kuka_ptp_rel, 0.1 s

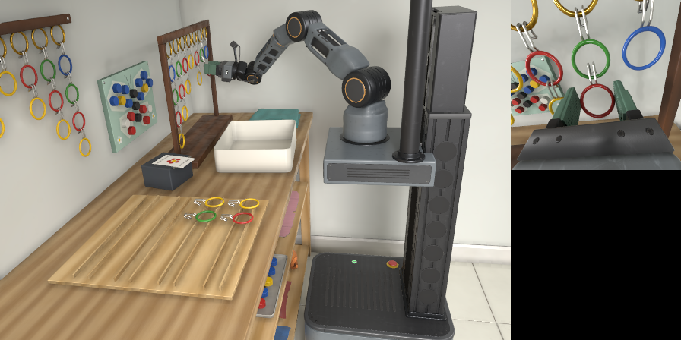R joints 38 50 80 134 61 -145, 675 -325 267, 99 4 15, 4 -100 -1, 54. Torso joints 469. Base. Camera 99 1367 580, 22 -89 -40, -98 -21 -7

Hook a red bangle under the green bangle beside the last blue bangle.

PTP_REL {A1 -0.01, A2 0.40, A3 -0.04, A4 0.12, A5 0.25, A6 -0.28}
GRIP(67.5)
